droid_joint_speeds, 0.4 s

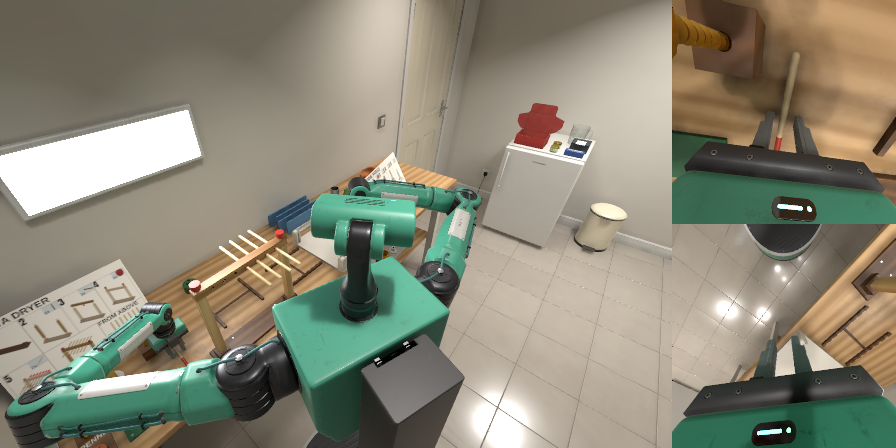R joints 97 59 -82 122 100 -100 -97, 474 -267 1131, 0 0 -100, 34 94 0, 22. L joints 80 69 -103 100 82 -69 -127, 530 448 867, 0 0 -100, 34 -94 0, 29. Torso joints 685. Base. Camera -296 235 1865, 71 -38 -59, -48 -87 -2

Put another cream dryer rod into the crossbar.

[0.00, 0.00, 0.00, 0.00, 0.00, 0.00, 0.00, 0.80, -0.01, -0.01, 0.00, -0.01, 0.00, 0.01, 0.00, 0.73, 0.000, 0.000, 0.000, 0.000]
